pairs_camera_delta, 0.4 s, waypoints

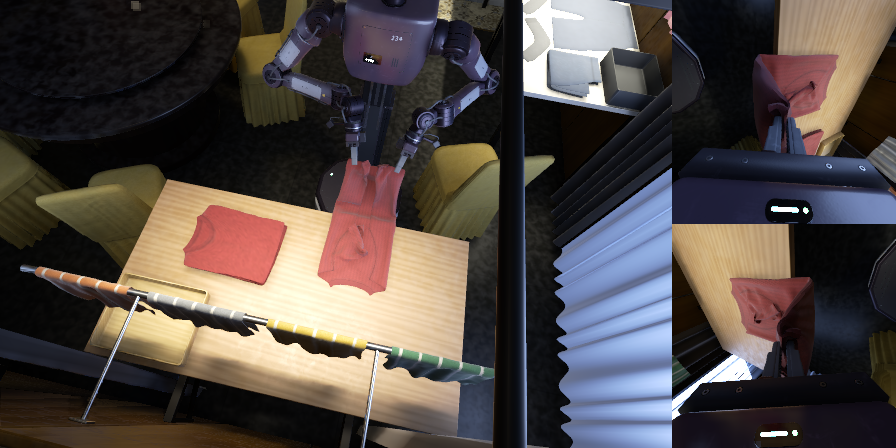R 72 -243 1506, 6 88 48, 15 -48 86, 7. L 236 -211 1497, -35 79 50, -15 48 -87, 7. Base. Camera 2265, 4 -45 -89

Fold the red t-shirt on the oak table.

R: position x=-3 y=+8 z=-21 rotation rx=-1.6 ry=-0.1 rz=+0.5 grip=-1 | L: position x=-3 y=+9 z=-21 rotation rx=-1.3 ry=-0.3 rz=+0.1
